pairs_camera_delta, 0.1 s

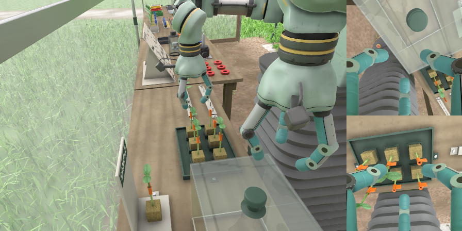R 58 -52 728, 7 84 54, 54 -49 69, 58, tips 0 -37 147, 32 19 147, -32 19 147. L 171 54 359, 7 84 54, -99 11 -4, 54, tips 0 35 147, 30 -18 147, -31 -17 147. Base. Camera 539, -7 -84 -54

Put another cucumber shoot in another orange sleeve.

R: position x=+0 y=-16 z=+45 rotation rx=+0.8 ry=+9.0 rz=+5.7 grip=+1 thumb thumb_x=+0 thumb_y=+0 thumb_z=+0 index index_x=+0 index_y=+0 index_z=+0 middle middle_x=+0 middle_y=+0 middle_z=+0 | L: position x=+0 y=-1 z=+1 rotation rx=-0.1 ry=+0.0 rz=+0.0 grip=+1 thumb thumb_x=+0 thumb_y=+0 thumb_z=+0 index index_x=+0 index_y=+0 index_z=+0 middle middle_x=+0 middle_y=+0 middle_z=+0 | base forward=+0 left=+0 turn_left=+0.0
